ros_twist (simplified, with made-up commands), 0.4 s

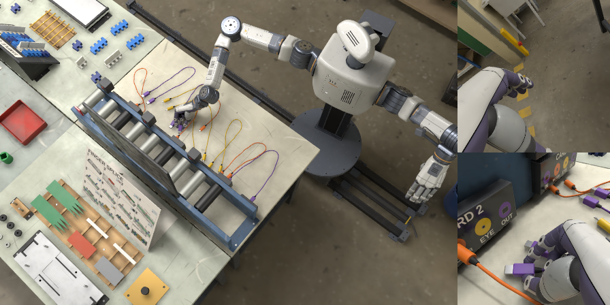R 553 -586 17, 60 10 -79, 16 -99 -1, 2, tips 14 35 124, 21 59 126, 7 44 70, -10 40 62, -21 39 56. L 451 399 417, 0 0 -100, -100 0 0, 96, tips 15 12 123, 21 -106 124, 4 -106 125, -13 -107 122, -28 -104 102. Base. Camera 1171 133 1880, -31 -22 -93, -52 85 -3

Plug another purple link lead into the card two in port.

right_twist: {linear: {x: 0.010, y: 0.033, z: 0.133}, angular: {x: 0.00, y: 0.00, z: -0.13}}
right_gripper: {position: 0.000}
right_thumb: {thumb_x: 0.004, thumb_y: -0.019, thumb_z: 0.009}
right_index: {index_x: -0.003, index_y: 0.020, index_z: 0.009}
right_middle: {middle_x: 0.000, middle_y: 0.000, middle_z: -0.010}
right_ring: {ring_x: 0.000, ring_y: 0.000, ring_z: -0.006}
right_little: {little_x: -0.002, little_y: 0.001, little_z: -0.006}
left_twist: {linear: {x: 0.000, y: 0.000, z: 0.000}, angular: {x: 0.00, y: 0.00, z: 0.00}}
left_gripper: {position: 0.096}
left_thumb: {thumb_x: 0.000, thumb_y: 0.000, thumb_z: 0.000}
left_index: {index_x: 0.000, index_y: 0.000, index_z: 0.000}
left_middle: {middle_x: 0.000, middle_y: 0.000, middle_z: 0.000}
left_ring: {ring_x: 0.000, ring_y: 0.000, ring_z: 0.000}
left_little: {little_x: 0.000, little_y: 0.000, little_z: 0.000}
cmd_vel: {linear: {x: 0.000, y: 0.000}, angular: {z: 0.000}}
